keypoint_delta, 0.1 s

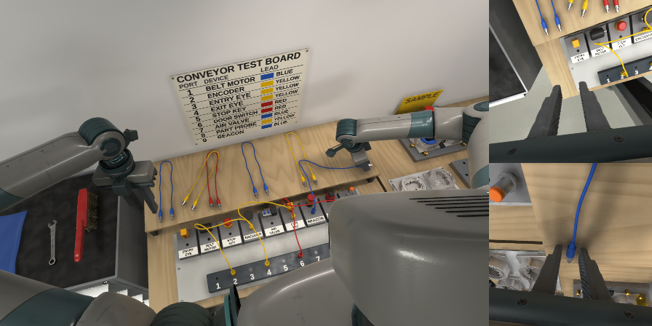R 425 908 564, 50 87 4, -8 0 100, 28. L -312 652 287, 1 99 -16, 100 0 6, 30. Base. Camera 1861, -5 84 54, 100 6 0

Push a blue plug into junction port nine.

R499500500499499528503500472 L500500500 B500500500
